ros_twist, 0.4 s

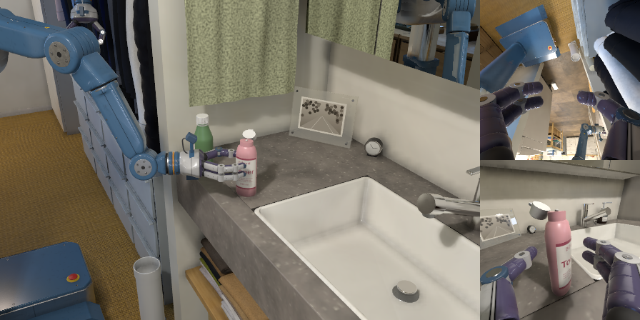R 627 -693 947, 92 -39 -1, -39 -92 0, 70, tips 0 -44 145, 12 43 146, -12 43 146. L 435 118 1088, -14 -35 -93, 93 -37 0, 46, tips 0 32 130, 12 -31 131, -12 -31 131. Camera 134 -1638 1495, 42 79 -45, 88 -47 0

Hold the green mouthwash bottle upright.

right_twist: {linear: {x: -0.128, y: 0.104, z: -0.017}, angular: {x: -0.02, y: -0.06, z: 0.48}}
right_gripper: {position: 0.084}
right_thumb: {thumb_x: 0.000, thumb_y: -0.016, thumb_z: 0.001}
right_index: {index_x: 0.000, index_y: 0.017, index_z: 0.000}
right_middle: {middle_x: 0.000, middle_y: 0.017, middle_z: 0.000}
left_twist: {linear: {x: 0.000, y: 0.000, z: 0.000}, angular: {x: 0.00, y: 0.00, z: 0.00}}
left_gripper: {position: 0.046}
left_thumb: {thumb_x: 0.000, thumb_y: 0.000, thumb_z: 0.000}
left_index: {index_x: 0.000, index_y: 0.000, index_z: 0.000}
left_middle: {middle_x: 0.000, middle_y: 0.000, middle_z: 0.000}
